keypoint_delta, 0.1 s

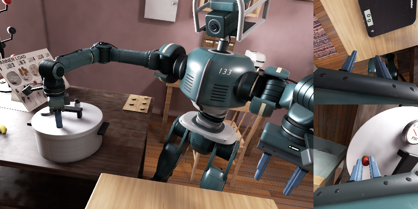R -329 427 622, 0 100 0, -46 0 89, 18. L 294 303 298, 0 100 0, -81 0 59, 48. Base. Camera 588, 5 44 90, 99 -12 0

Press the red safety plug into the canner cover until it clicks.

R500498500496500507504500492 L500500500
